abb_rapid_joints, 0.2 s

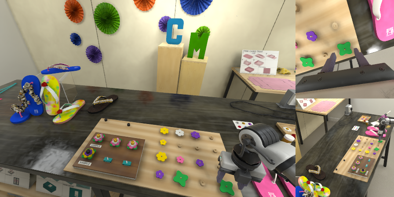R joints 89 92 -81 128 -82 96 38, 578 -160 60, 0 0 -100, 2 -100 0, 57. Torso joints 640. Base. Camera 254 30 554, 80 29 -53, 34 -94 0
MoveAbsJ [89.2,92.1,-80.5,127.8,-82.2,96.3,38.2], vmax, fine, tool0;
g_MoveTo 56.8;
Set_torso [640.4];
Set_base [0.0,0.0,0.0];

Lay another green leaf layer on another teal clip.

MoveAbsJ [89.2,91.7,-81.3,127.9,-83.1,95.7,38.0], vmax, fine, tool0;
Set_base [-0.1,-0.1,0.0];
